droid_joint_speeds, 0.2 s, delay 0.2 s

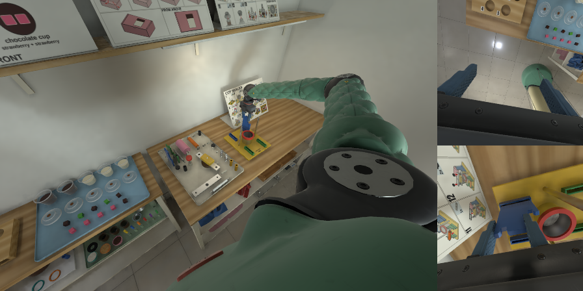R joints 71 72 -94 74 -90 67 -87, 725 -767 141, 0 0 -100, -100 1 0, 46. L joints -7 109 12 105 109 -90 18, 625 633 594, 0 0 -100, 0 -100 0, 110. Torso joints 851. Base. Head -38 47. Camera 124 -50 830, 54 -42 -73, -61 -79 0

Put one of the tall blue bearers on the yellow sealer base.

[-0.04, -0.03, 0.00, -0.05, 0.01, -0.05, -0.02, 0.67, 0.00, 0.00, 0.00, 0.00, 0.00, 0.00, 0.00, 0.00, 0.000, 0.000, 0.000, 0.00, 0.00, 0.00]
